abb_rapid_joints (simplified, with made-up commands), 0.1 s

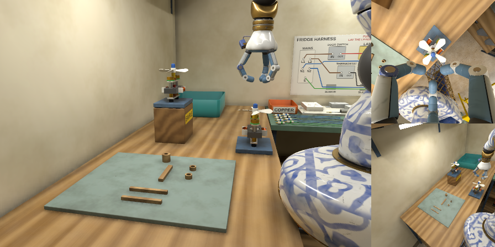R joints -2 17 -59 111 17 61 96, 320 -296 215, 2 -1 -100, -94 -33 -1, 32, tips 0 -24 132, 21 12 132, -21 12 133. Torso joints 492. Base. Camera 211 558 290, 37 -90 -24, -92 -38 -1
MoveAbsJ [-1.8,16.9,-59.1,110.6,17.1,60.9,96.2], v10, fine, tool0;
g_MoveTo 31.6;
Set_thumb [0.0,-23.7,132.4];
Set_index [20.6,11.9,132.4];
Set_middle [-20.8,11.6,132.8];
Set_torso [492.4];
Set_base [0.0,0.0,0.0];

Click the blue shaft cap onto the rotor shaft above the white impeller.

MoveAbsJ [-2.5,16.1,-59.6,110.2,16.1,62.0,96.9], v60, fine, tool0;
g_MoveTo 31.2;
Set_index [20.3,11.5,132.5];
Set_middle [-21.0,11.6,132.8];
